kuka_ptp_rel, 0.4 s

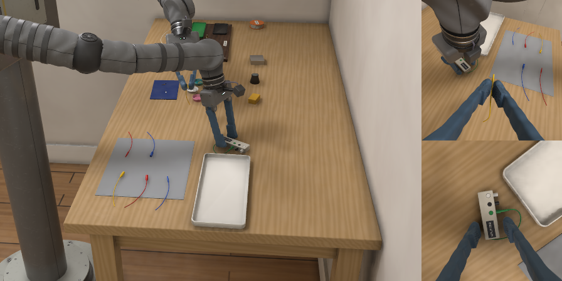R joints 75 -15 -90 34 -140 87 39, 670 100 823, 25 -5 -97, -20 -98 0, 44. L joints 51 63 -62 119 -114 52 -29, 526 154 940, 38 -63 -67, -88 -47 -6, 2. Camera 1165 -1257 1722, -31 79 -53, 93 37 0

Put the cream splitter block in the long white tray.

R: PTP_REL {A1 -0.03, A2 -0.18, A3 -0.11, A4 -0.37, A5 0.00, A6 -0.11, A7 -0.12}
R: GRIP(4.0)
L: GRIP(0.0)
